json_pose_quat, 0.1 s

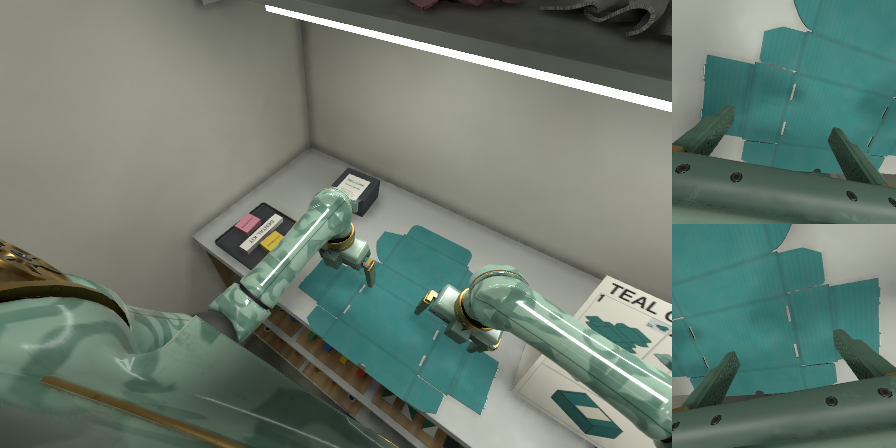R 399 -38 954, 11 13 -98, -10 -98 -15, 110. L 421 197 950, 10 -17 -98, -9 -98 16, 110. Base. Camera 89 39 1551, 56 32 -76, 50 -87 0
{"right": {"position": [0.399, -0.038, 0.954], "rotation": [0.070, -0.995, 0.055, -0.053], "gripper": 0.110}, "left": {"position": [0.421, 0.197, 0.950], "rotation": [0.081, 0.995, -0.041, 0.052], "gripper": 0.110}, "base": [0.000, 0.000, 0.000]}

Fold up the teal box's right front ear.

{"right": {"position": [0.399, -0.037, 0.954]}, "left": {"position": [0.420, 0.198, 0.949], "rotation": [0.076, 0.995, -0.042, 0.049]}}
